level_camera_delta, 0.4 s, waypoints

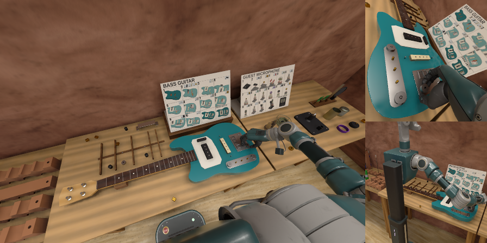R 366 695 358, 0 100 0, -88 0 48, 25, tips 15 27 124, 24 67 125, 6 67 125, -10 41 63, -22 39 57. Base. Head -17 53. Camera 771, 0 80 60, 100 0 0

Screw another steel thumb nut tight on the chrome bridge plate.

R499500503500400500495t500504500i500496500m500496500r500499503l501500503 B500500500 E499500
